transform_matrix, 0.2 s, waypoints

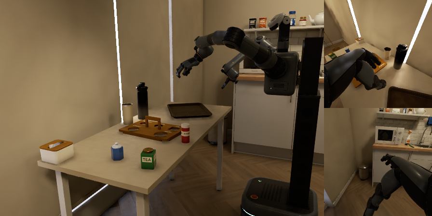R 488 -396 918, 53 -34 -78, -24 -94 25, 96, tips 17 -36 107, 32 130 106, 6 131 108, -20 131 104. L 626 201 1070, 47 -24 -85, -45 -89 1, 50, tips 17 -13 124, 27 -80 125, 6 -79 125, -13 -40 67. Base. Camera -86 1795 1269, 47 -85 -24, -88 -47 -3
right matrix: 0.815 -0.238 0.528 0.488 -0.053 -0.939 -0.340 -0.396 0.577 0.249 -0.778 0.918; gripper: 0.096; thumb: 0.017 -0.036 0.107; index: 0.032 0.130 0.106; middle: 0.006 0.131 0.108; ring: -0.020 0.131 0.104
left matrix: 0.761 -0.449 0.469 0.626 -0.377 -0.893 -0.245 0.201 0.529 0.010 -0.849 1.070; gripper: 0.050; thumb: 0.017 -0.013 0.124; index: 0.027 -0.080 0.125; middle: 0.006 -0.079 0.125; ring: -0.013 -0.040 0.067
base: 0.000 0.000 0.000

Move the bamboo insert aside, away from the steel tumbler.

right matrix: 0.815 -0.238 0.528 0.488 -0.053 -0.939 -0.341 -0.396 0.577 0.250 -0.778 0.918; thumb: 0.017 -0.037 0.106; ring: -0.021 0.131 0.104
left matrix: 0.806 -0.377 0.457 0.640 -0.319 -0.926 -0.203 0.257 0.500 0.018 -0.866 1.037; gripper: 0.046; thumb: 0.017 -0.014 0.124; index: 0.027 -0.079 0.125; middle: 0.006 -0.077 0.125
